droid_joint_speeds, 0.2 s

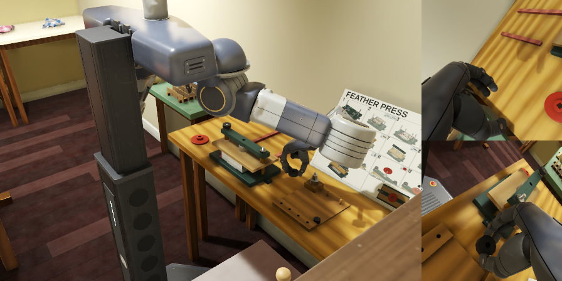R joints 62 77 -111 93 115 -64 -88, 373 -196 103, 0 0 -100, -31 95 0, 24, tips 15 25 124, 23 66 125, 6 63 125, -10 40 58, -21 40 52. L joints 91 33 -51 113 60 -101 -35, 370 372 203, 0 0 -100, -91 42 0, 44, tips 15 -17 124, 24 -76 125, 6 -77 125, -10 -41 66, -21 -39 59. Torso joints 645. Base. Camera -395 -869 807, 48 72 -51, 82 -57 -3

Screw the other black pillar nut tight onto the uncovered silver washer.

[-0.54, 0.13, 0.22, 0.09, 0.07, -0.27, 0.00, 0.90, 0.000, 0.000, 0.000, 0.000, 0.000, 0.000, 0.000, 0.000, 0.000, 0.000, 0.004, -0.005, 0.000, 0.000, 0.000, 0.00, 0.01, 0.00, 0.00, 0.00, 0.00, 0.00, 0.54, 0.000, 0.000, 0.000, 0.000, 0.000, 0.000, 0.000, 0.000, 0.000, 0.000, 0.000, 0.000, 0.000, 0.000, 0.000, -0.002, 0.000, 0.000, 0.00]
